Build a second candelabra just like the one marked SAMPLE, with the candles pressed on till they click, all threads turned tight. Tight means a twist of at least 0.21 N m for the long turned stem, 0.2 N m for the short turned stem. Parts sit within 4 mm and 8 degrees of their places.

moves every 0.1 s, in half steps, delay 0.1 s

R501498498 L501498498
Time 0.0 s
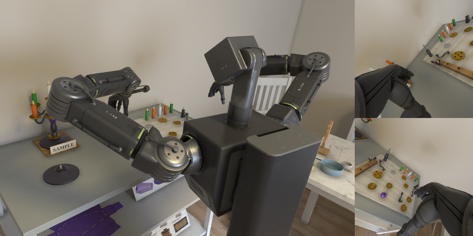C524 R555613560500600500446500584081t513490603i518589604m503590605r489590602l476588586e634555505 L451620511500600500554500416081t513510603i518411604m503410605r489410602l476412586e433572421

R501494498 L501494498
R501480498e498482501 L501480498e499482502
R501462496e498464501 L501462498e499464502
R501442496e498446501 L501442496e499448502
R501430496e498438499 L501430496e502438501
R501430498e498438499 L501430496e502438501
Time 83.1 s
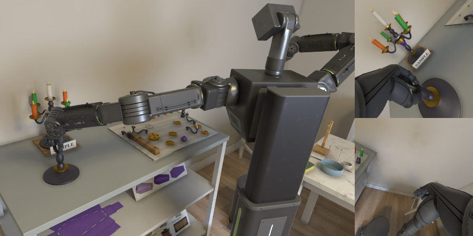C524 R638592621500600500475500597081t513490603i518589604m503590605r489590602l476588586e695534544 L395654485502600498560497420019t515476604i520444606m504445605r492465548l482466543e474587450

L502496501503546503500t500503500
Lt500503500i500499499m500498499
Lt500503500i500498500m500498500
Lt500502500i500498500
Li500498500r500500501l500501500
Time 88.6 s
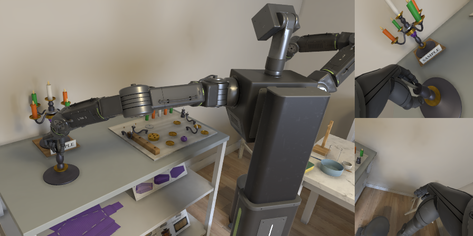C524 R638592621500600500475500597081t513490603i518589604m503590605r489590602l476588586e695534545 L395654484501600498583498444029t513481605i520440606m506440606r492466555l482467548e475580447

L505500505504412501500
L507502506504412501500
L503502503502398501500
L500500500501378502500
L497496497499360504500
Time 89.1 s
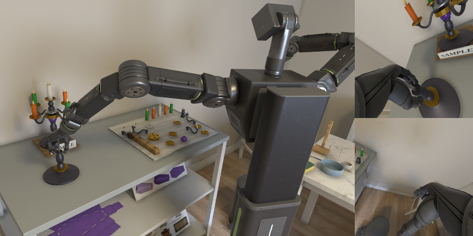C524 R638592621500600500475500597081t513490603i518589604m503590605r489590602l476588586e695534545 L395654486502600500600498503029t513481605i520440606m506440606r492466555l482467550e472565457

L499496496499354504500t500498500i500503500m500503500
L501496496499368504500t500495500i500506500m500506500
L505498497498392501500t500495500i500506500m500506500
L507498498498428499500t500500499i500506500m500506500
L505498497498464499500t500501500i500506500m499501500
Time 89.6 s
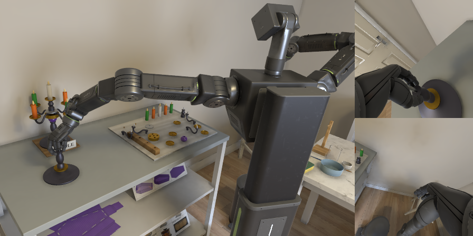C524 R638592621500600500475500597081t513490603i518589604m503590605r489590602l476588586e695534545 L394654486500600501563500577022t512479605i520445606m506444606r492466555l482467550e467574466

L504498499500504500500t501492499i500504499m499505498
L504498499500538500500t502483496i499507497m499508496r500500498l500500498
L504498499500576500500t503477493i498510496m500511495
L502496499500606500500t501485496i498508497m500507497
L503496497500612500500t500495499i499503499m500503499r500500501l500500501
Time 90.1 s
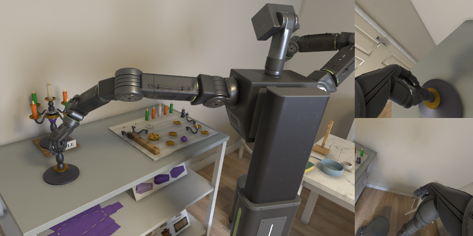C524 R638592621500600500475500597081t513490603i518589604m503590605r489590602l476588586e695534544 L395654486500600500569500573019t513477604i520446606m505446605r492467554l482467549e467573466

L503496497500598500500t499501500i500500501m500499500
L505496497500566500500t499502500i501499500m500498500
Lt499503500i500499500m500498500
Lt499503500i500498500m500497500
L502498499t500504500i500497500m500496500
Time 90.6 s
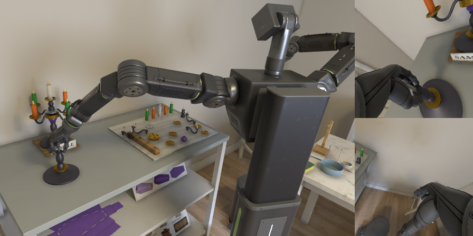C524 R638592621500600500475500597081t513490603i518589604m503590605r489590602l476588586e695534545 L395654485500600500598500522024t513481605i521444606m505444606r492467555l482467549e470566459

Lt500501500i500497500
hold
L502498499502498501500i500497499m500498500
L502498499502480501500r500500501
L502498499500458500500
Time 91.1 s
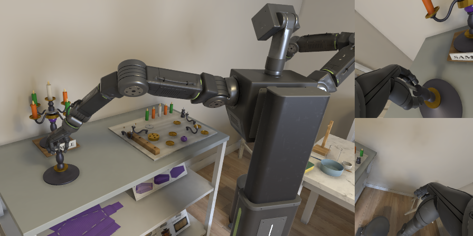C524 R638592621500600500475500597081t513490603i518589604m503590605r489590602l476588586e695534545 L395654485500600500598500521030t512482605i521440606m505440606r492467555l482467549e471566459

L502498499500422500500i499500500
L502500499500394500500t500497500i499502500m500503500
L504498499500388500500t500494500i499505500m500506500
L504498499500402500500i500505500
L506498500498434499500t500499500i500505500m500506500
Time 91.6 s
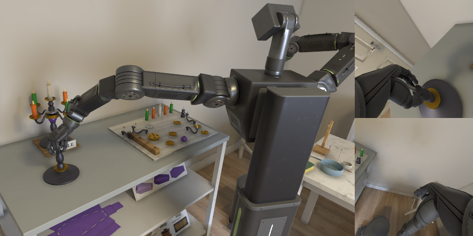C524 R638592621500600500475500597081t513490603i518589604m503590605r489590602l476588586e695534545 L395654485500600501571499570025t512479605i520442605m505443606r492467556l482467550e468571464

L504500499498464499500i500505500
Lt501495499i500501500m500503499
Lt502483495i499506498m500507496r499499498l500500499
Lt503474490i498510496m499511494r500500497l500500498
Lt504471489i498513496m499513494
